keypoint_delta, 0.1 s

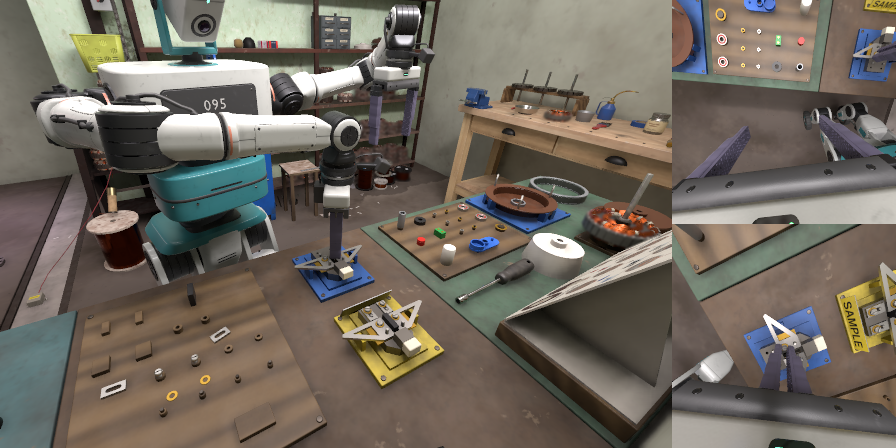R 9 402 551, 0 100 0, -4 0 -100, 10. L 154 226 842, 0 100 0, -74 0 -68, 128. Base. Camera 444, 1 52 85, 100 -2 0

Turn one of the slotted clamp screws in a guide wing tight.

R500500503508500493493500505 L500500500 B500500500
